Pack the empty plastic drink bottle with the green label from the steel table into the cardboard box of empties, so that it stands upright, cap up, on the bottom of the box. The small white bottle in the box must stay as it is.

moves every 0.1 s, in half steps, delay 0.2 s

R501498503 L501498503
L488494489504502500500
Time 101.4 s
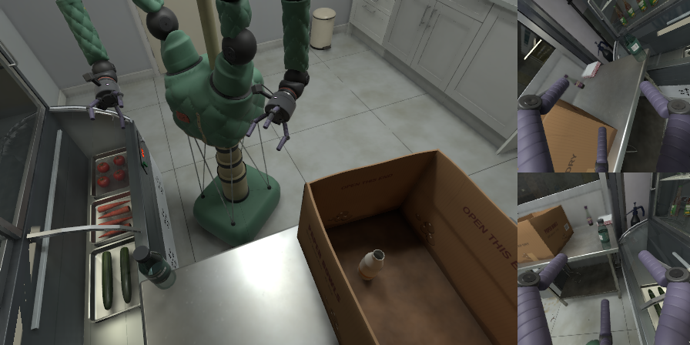C552 R373646428535517408413469461102e347554514 L498640392455522414418529550102e512541454

L467490468513506498500
L443484446521512495500
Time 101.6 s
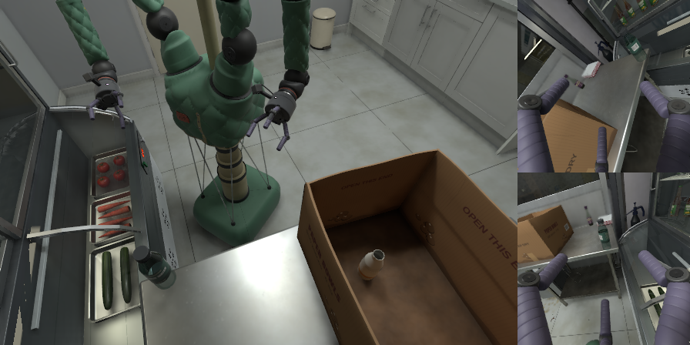C552 R373646428535517408413469461102e347554514 L498640392455522414418529550102e512541454

L427482433532518492500
L421482427537522491500
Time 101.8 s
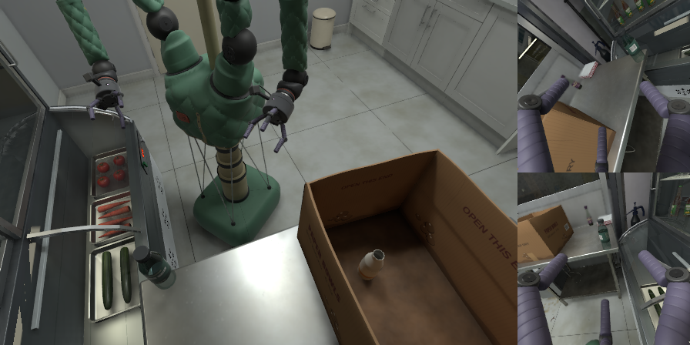C552 R373646428535517408413469461102e347554514 L493640387452527417421527555102e508538455

L424482427538522489500
R502496501 L426484428538522489500
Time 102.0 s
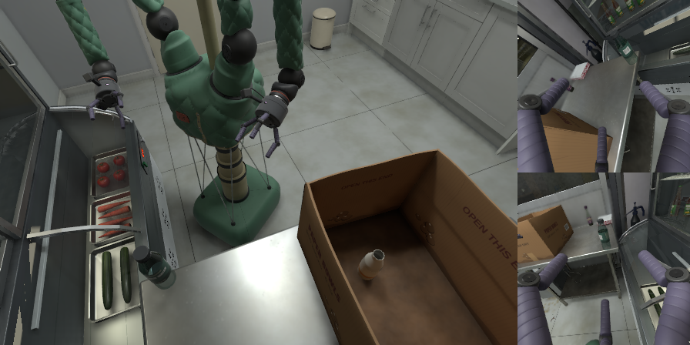C552 R373646428535517408413469461102e347554514 L487639382449535422424523560102e507536456

L426484428537522486500
L424486427536524483500
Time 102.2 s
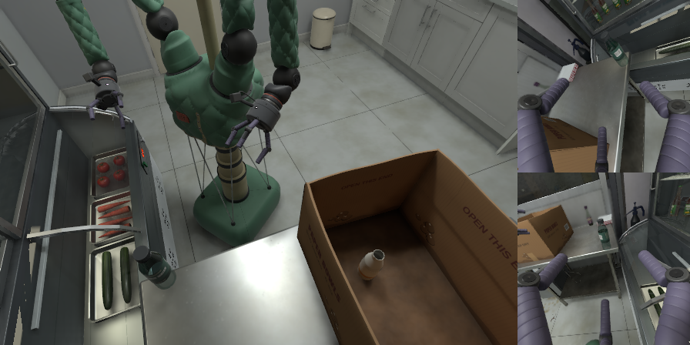C552 R373646428535517408413469461102e347554514 L479637374444548432430517570102e505532458

L422486426534524480500
L423488424530520478500
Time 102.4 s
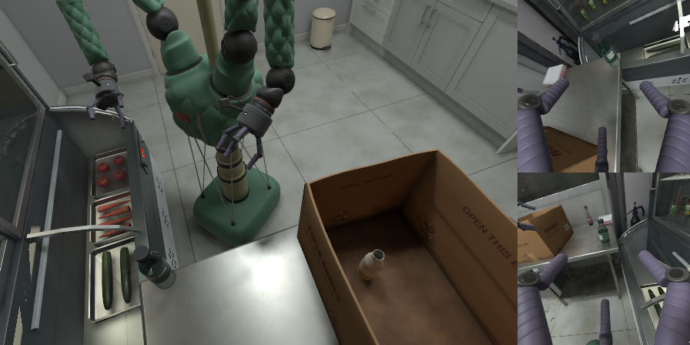C552 R373646428535517408413469461102e347554513 L473637369442555440435512575102e506532457

L425488425526516478500
L427490426521514478500
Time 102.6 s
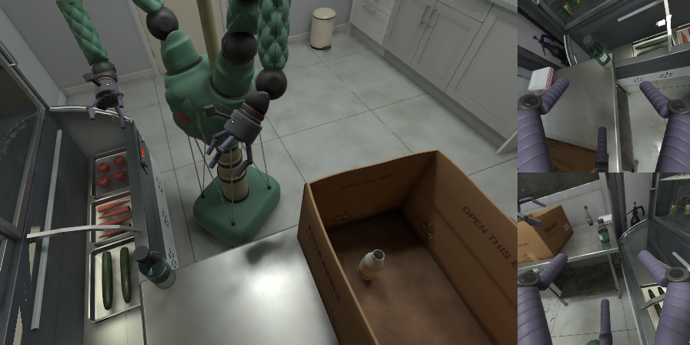C552 R373646428535517408413469461102e347553513 L466636363442565451441508581102e507531452

L427492426517510477500
L423496424514506474500
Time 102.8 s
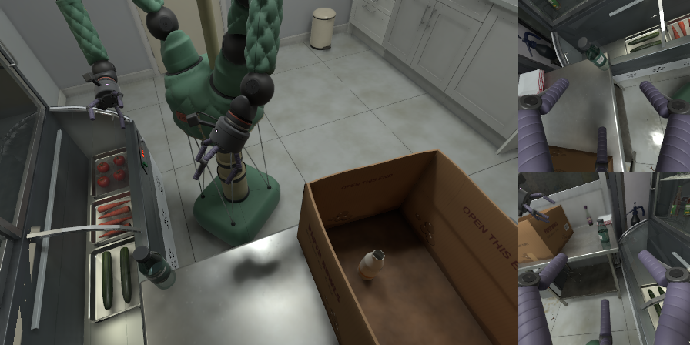C552 R373646428535517408413469461102e347553514 L458635354445574461447505585102e506531441

L417500418511502472500
L411504413507500470500
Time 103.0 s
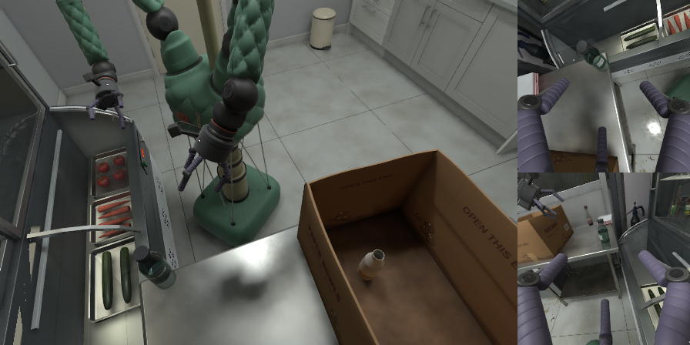C552 R373646428535517408413469461102e347553514 L453635349449579465449505586102e505532438

L409514412501494469500
L409524412498490470500
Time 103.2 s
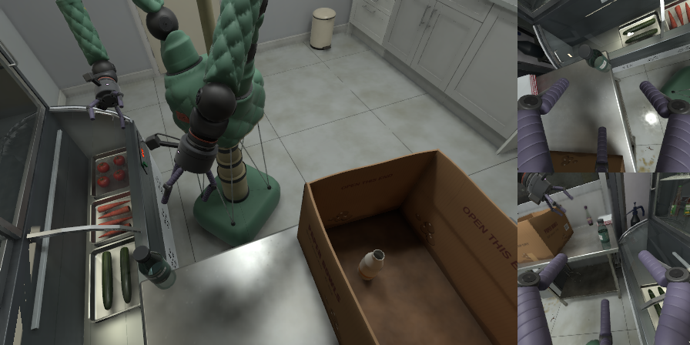C552 R373646428535517408413469461102e347553514 L443635339458585469451507587102e498536426

L415536422496488473500
L429548434495490477500
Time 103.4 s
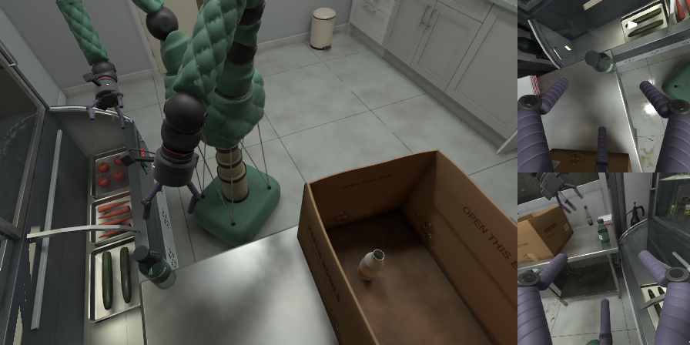C552 R373646428535517408413469461102e347553514 L437637333464588469450510586102e494538422

L449552452495492484500
L472546469497494489500
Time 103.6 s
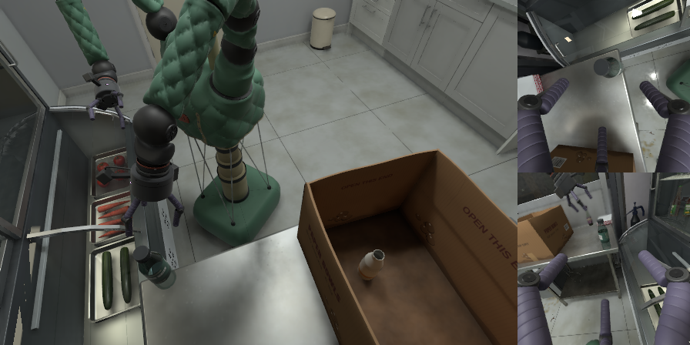C552 R373646428535517408413469461102e347553514 L428641324475591467448516584102e483545411

L488532484
hold
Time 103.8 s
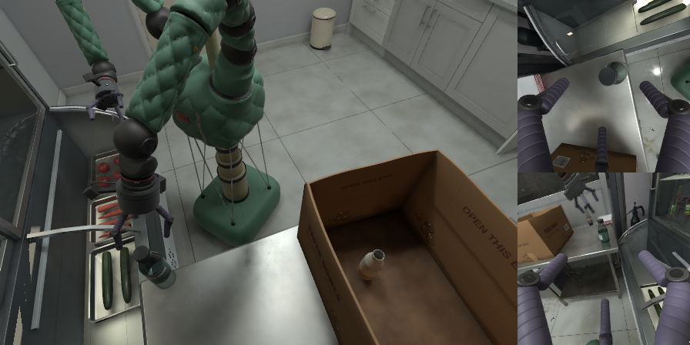C552 R373646428535517408413469461102e347553514 L425645321478591466448519583102e480547409

hold
hold
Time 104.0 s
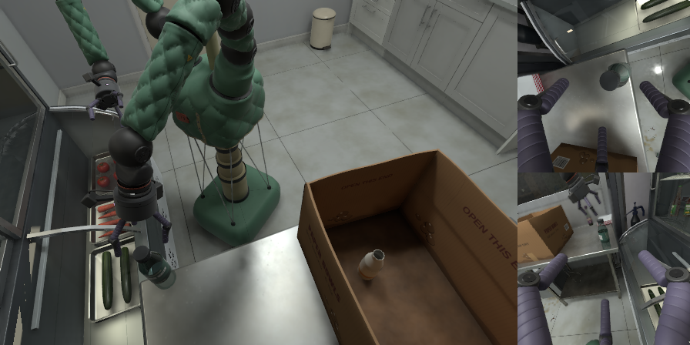C552 R373646428535517408413469461102e347553514 L424648320480592466447519582102e477550406

hold
hold
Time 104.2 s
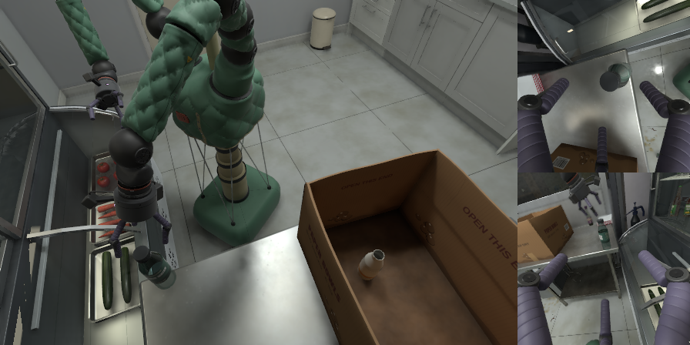C552 R373646428535517408413469461102e347553514 L424648320480592465447520582102e477550406

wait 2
L503494504
L504494505
hold
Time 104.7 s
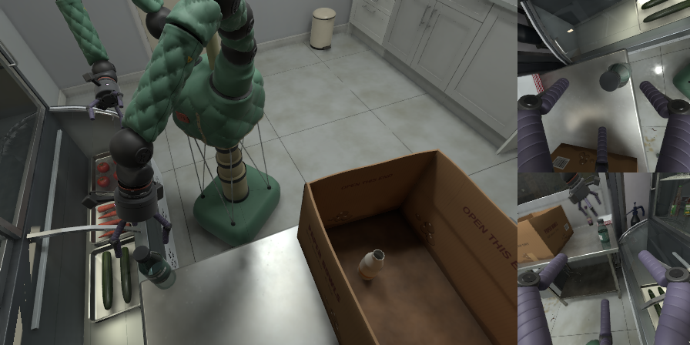C552 R373646428535517408413469461102e347553514 L424648320480592465447520582102e477550406

hold
hold
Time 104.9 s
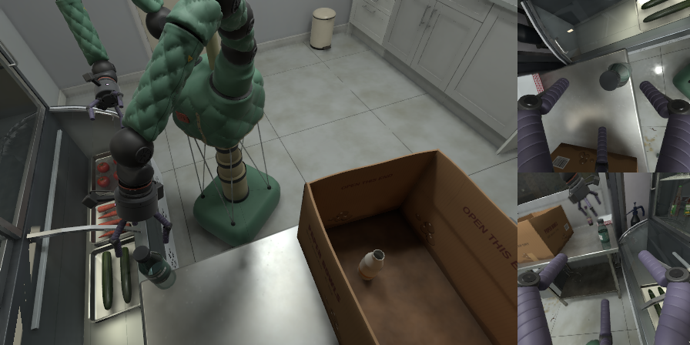C552 R373646428535517408413469461102e347553514 L424648320480592465447520582102e478550406

L490522501498500499500
L480546498
L475562496
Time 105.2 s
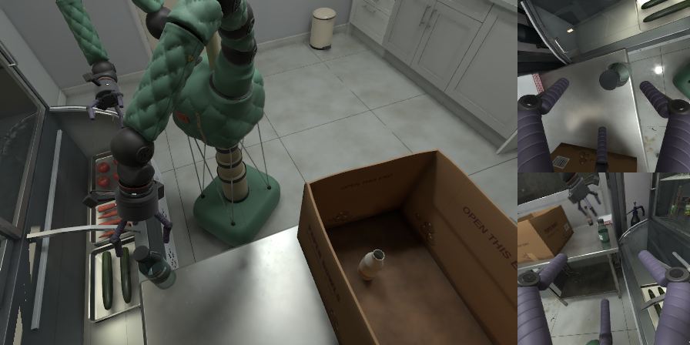C552 R373646428535517408413469461102e347553514 L424648320480592465447520582102e478550406

L481558489
L490544490
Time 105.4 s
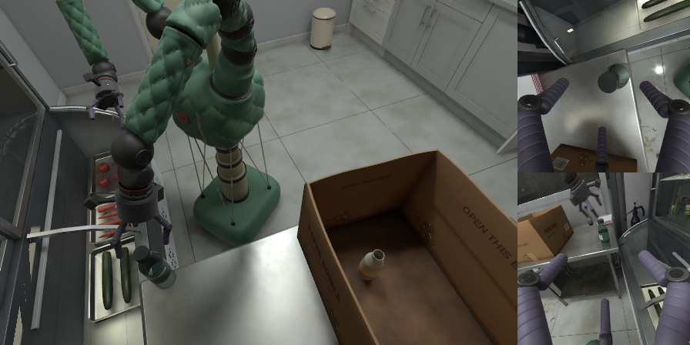C552 R373646428535517408413469461102e347553514 L422653320480592465447520582102e475554403

L495528493
L497514496
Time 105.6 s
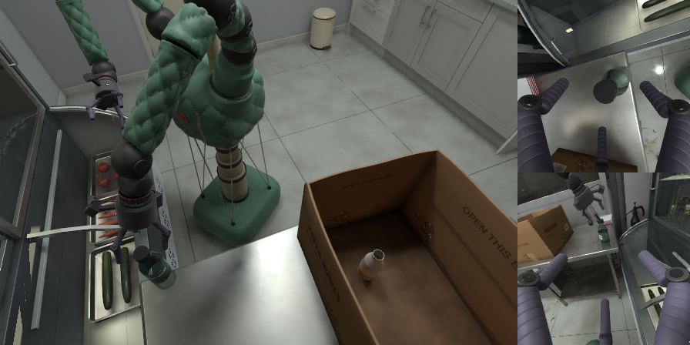C552 R373646428535517408413469461102e347553514 L421657319480592465447520582102e474555402

hold
hold
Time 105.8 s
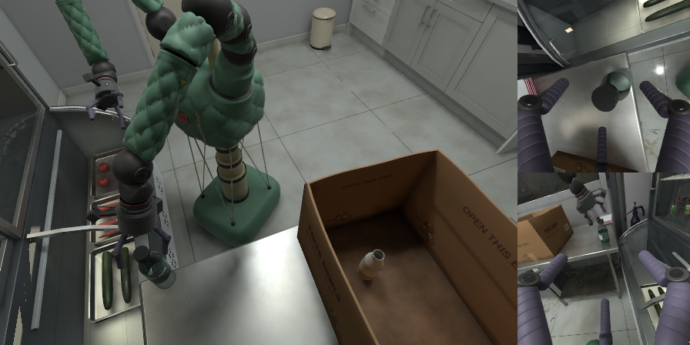C552 R373646428535517408413469461102e347553514 L420661318480592465447520582102e473557401

L501496503
hold
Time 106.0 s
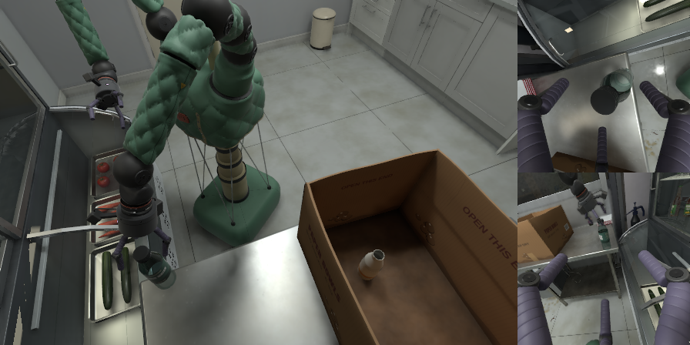C552 R373646428535517408413469461102e347553514 L420662317480591465447520582102e473558400

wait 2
L501496503500500500460
L501496503500500500460
L501496503500500500460
hold
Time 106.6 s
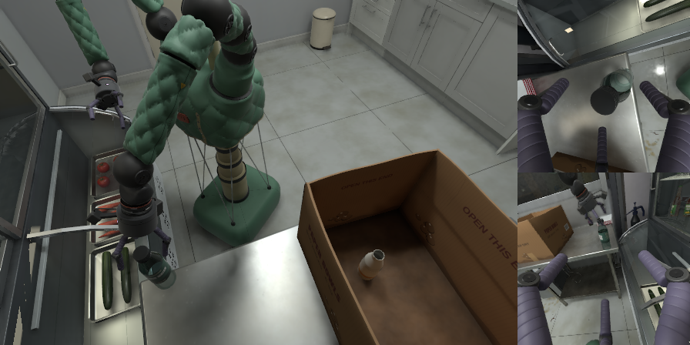C552 R373646428535517408413469461102e347553514 L420662318480592465447520582102e473558400

L502496501500500500460
L502496501500500500465
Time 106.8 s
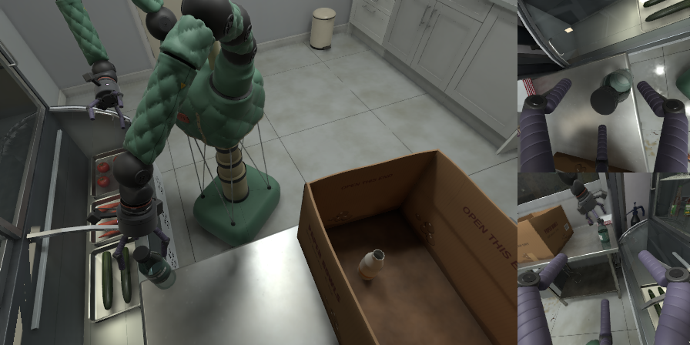C552 R373646428535517408413469461102e347553514 L420662318480592465447520582090e473558400

hold
L501498503
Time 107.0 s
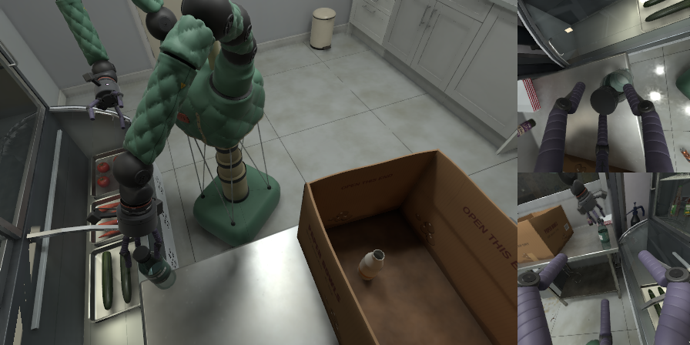C552 R373646428535517408413469461102e347553514 L420662318480592465447520582052e473558400

hold
L501498503500500500496
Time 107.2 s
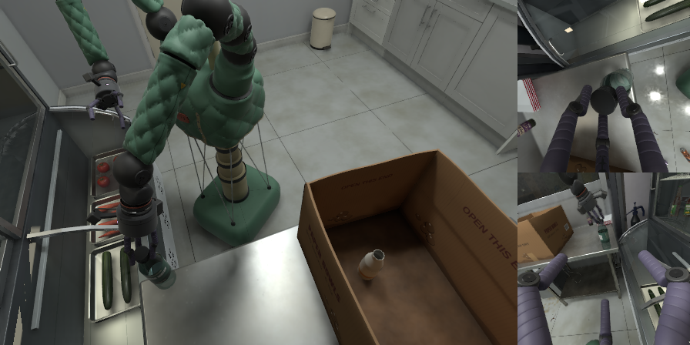C552 R373646428535517408413469461102e347553514 L420662317480592465447520582040e473558400

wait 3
L501468503
L501436503
L499394502
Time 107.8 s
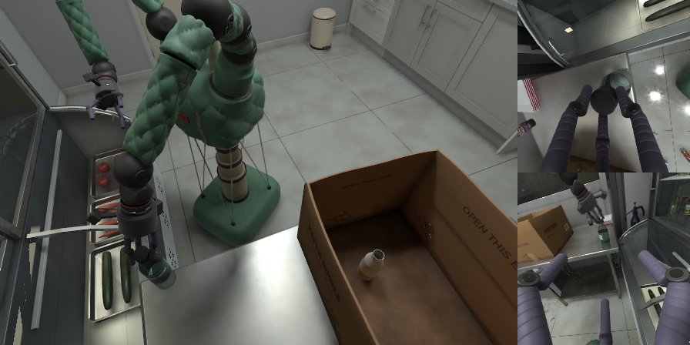C552 R373646428535517408413469461102e347553514 L420662317481592465447520582040e473558400

L501374503
L499360502
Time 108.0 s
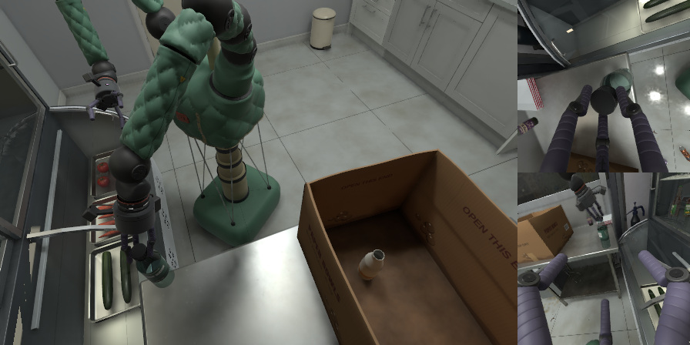C552 R373646428535517408413469461102e347553514 L420656317480592465447520582040e474556402

L501358503
L506358501501498498500
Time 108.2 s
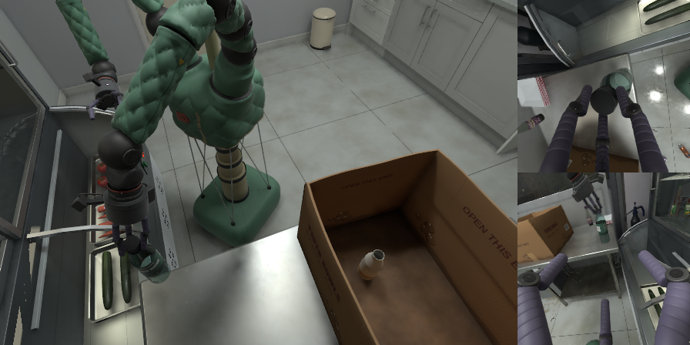C552 R373646428535517408413469461102e347553514 L420644317480591465447520582040e475552405

L515360501501494498500
L537366500501490498500
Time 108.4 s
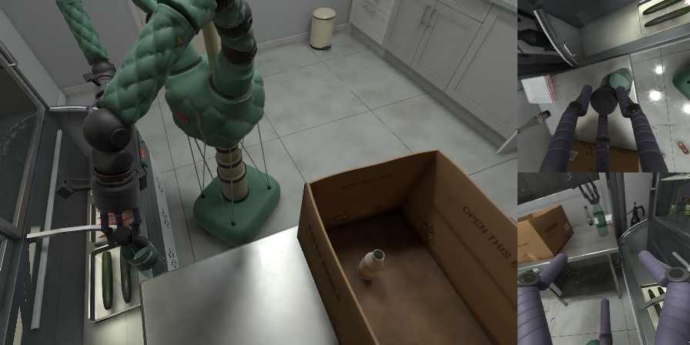C552 R373646428535517408413469461102e347553514 L420629317481592465447520582040e476546410

L559376500501488498500
L584388500501488498500
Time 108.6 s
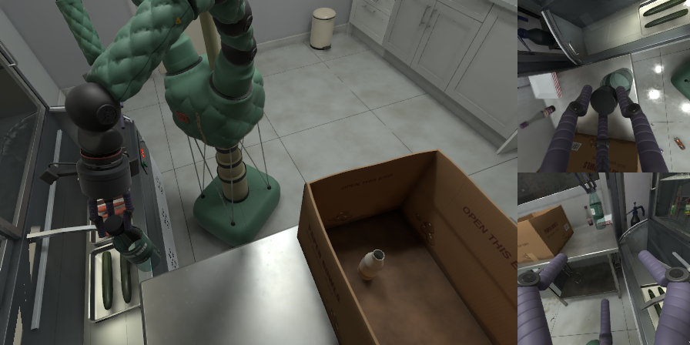C552 R373646428535517408413469461102e347553514 L422617317482592465445521581040e477543413

L599400502501486498500
L611410501501486498500
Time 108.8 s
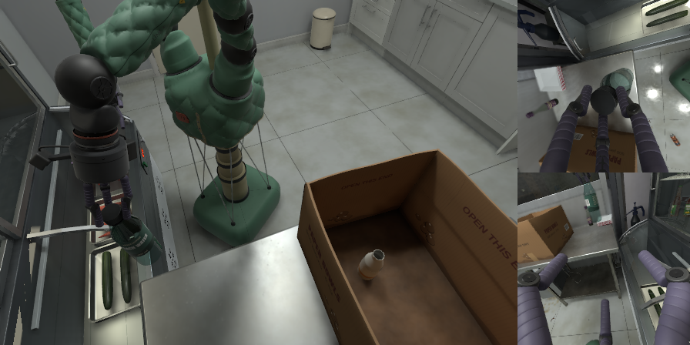C552 R373646428535517408413469461102e347553514 L427609317484592464442521579040e479542414

L617420507502484496500
L622430510500482496500
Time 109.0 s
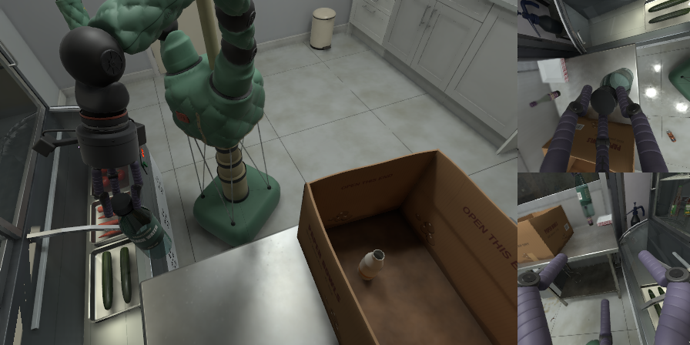C552 R373646428535517408413469461102e347553514 L436601317485592464439521577040e482539417

L626434512500482496500
L628440515500482496500
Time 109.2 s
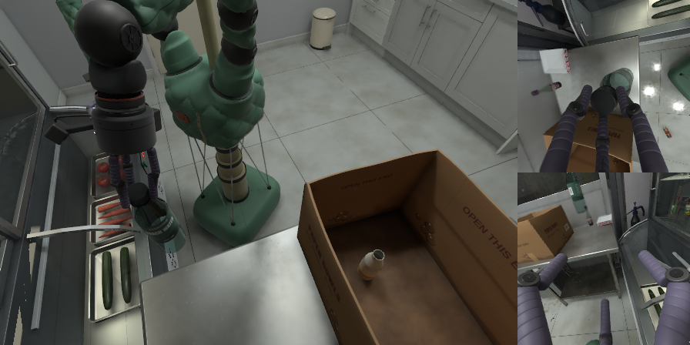C552 R373646428535517408413469461102e347553514 L446594317488592464436521574040e486537420

L629444518502480496500
L630450521500480496500
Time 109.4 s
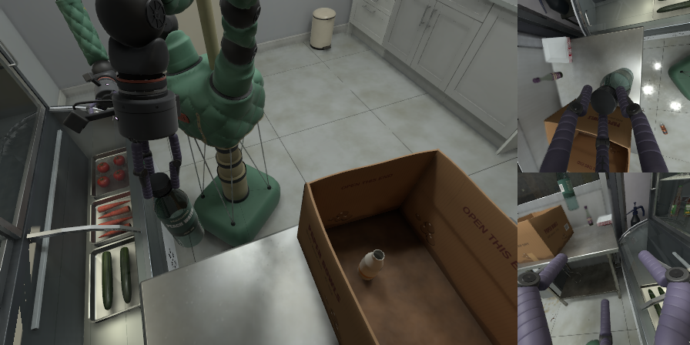C552 R373646428535517408413469461102e347553514 L457589318491592463432522570040e490536423

L631454523500480496500
L633460527499480497500
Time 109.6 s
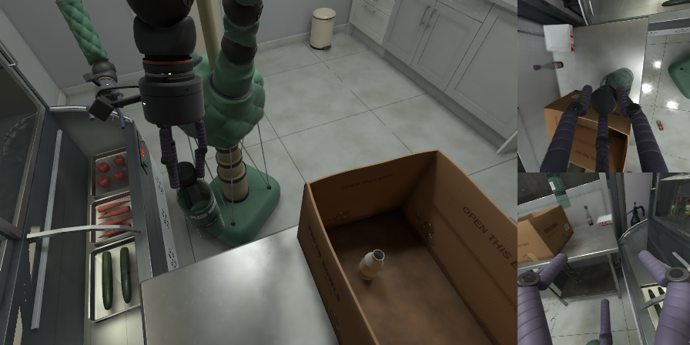C552 R373646428535517408413469461102e347553514 L472583320495593463427522565040e496534428

L634462530499478497500
L634468530499478497500
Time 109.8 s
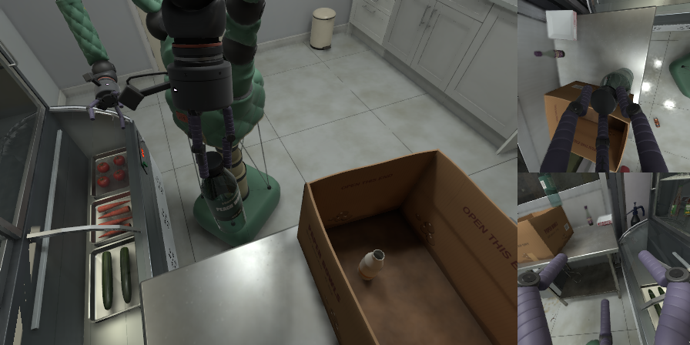C552 R373646428535517408413469461102e347553514 L483580322498593462424523560040e499533431

L633474532499478497500
L634480534499478497500
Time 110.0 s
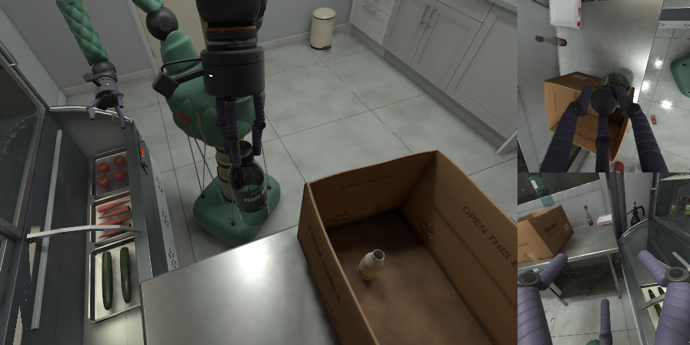C552 R373646428535517408413469461102e347553514 L496577324501593462420523555040e502532434

L635486537499478497500
L636492540499478497500
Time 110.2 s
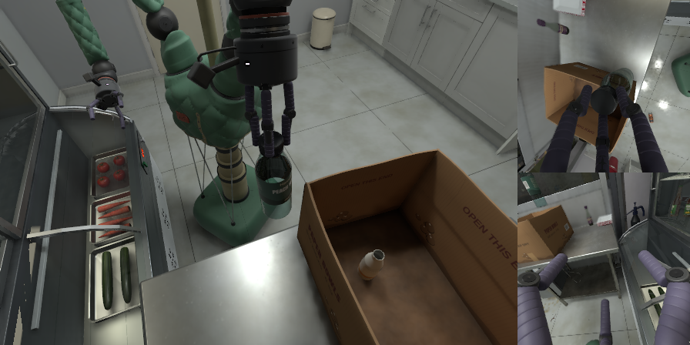C552 R373646428535517408413469461102e347553514 L504576326503592462417524551040e503531436

L636500540498478499500
L634508539498478499500
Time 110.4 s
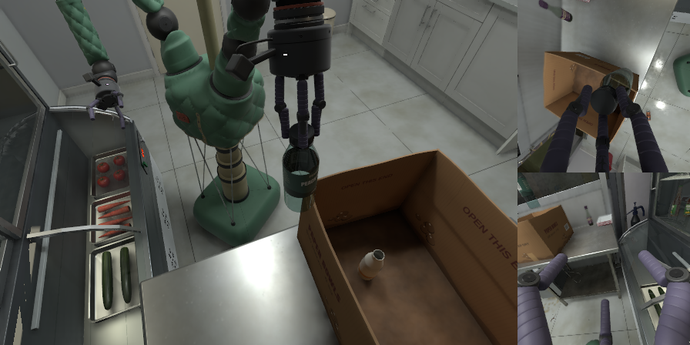C552 R373646428535517408413469461102e347553514 L516575329506592462414524545040e506531438

L630518537498478499500
L619528533500480500500
